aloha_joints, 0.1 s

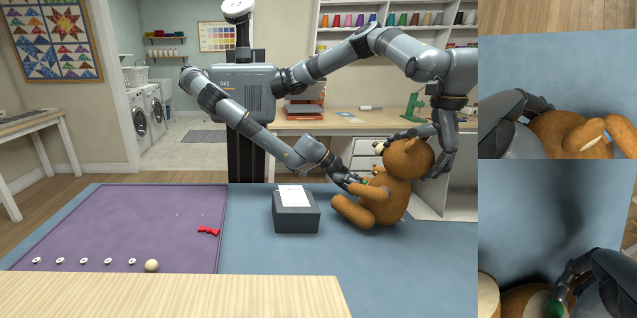R joints 93 -9 -111 65 5 -9 -18, 438 414 64, 68 71 -18, -60 40 -69, 7, tips 17 29 107, 25 61 109, 6 45 63, -14 43 56. L joints -53 135 39 78 127 -76 50, 512 473 217, -41 -44 -80, -53 -59 61, 96, tips 17 15 121, 29 -104 123, 6 -107 123, -17 -97 121. Torso joints 628. Base. Camera 1102 101 469, -90 -11 -42, -11 99 -2
[-0.932, 2.350, 0.685, 1.365, 2.222, -1.333, 0.866, 1.00, 0.017, 0.015, 0.121, 0.029, -0.104, 0.123, 0.006, -0.107, 0.123, -0.017, -0.097, 0.121, 1.624, -0.159, -1.934, 1.139, 0.086, -0.162, -0.314, 0.07, 0.017, 0.029, 0.107, 0.025, 0.061, 0.109, 0.006, 0.045, 0.063, -0.014, 0.043, 0.056, 0.628, 0.000, 0.000, 0.000]

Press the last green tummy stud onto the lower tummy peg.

[-0.959, 2.360, 0.685, 1.353, 2.234, -1.321, 0.856, 0.92, 0.018, -0.035, 0.122, 0.025, -0.066, 0.125, 0.006, -0.081, 0.124, -0.015, -0.090, 0.121, 1.615, -0.170, -1.941, 1.116, 0.090, -0.149, -0.319, 0.00, 0.019, 0.040, 0.103, 0.024, 0.051, 0.104, 0.006, 0.045, 0.063, -0.013, 0.042, 0.057, 0.627, 0.000, 0.000, 0.000]
